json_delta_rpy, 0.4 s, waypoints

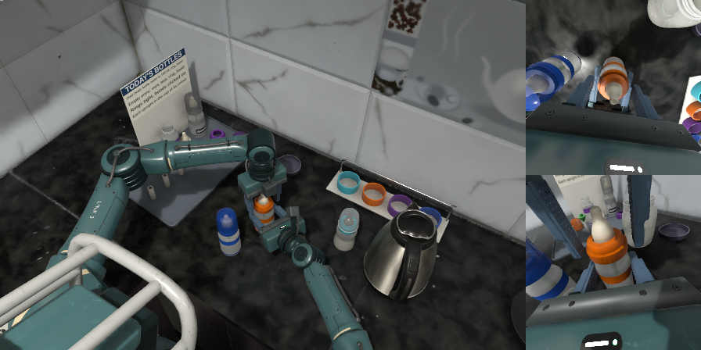R 545 214 69, 25 93 -26, 97 -25 0, 54. L 543 210 116, 0 -1 -100, 96 -29 0, 66. Base. Camera 88 -248 998, 45 45 -77, 69 -72 -2

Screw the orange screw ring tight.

{"right": {"position": {"x": -0.1, "y": 0.1, "z": -0.1}, "grip": 0.42}, "left": {"position": {"x": -0.1, "y": 0.7, "z": -0.1}, "rotation": {"roll": 0.0, "pitch": 0.0, "yaw": 0.2}, "grip": 0.48}, "base": {"forward": -0.1, "left": 0.0, "turn_left": 0.0}}
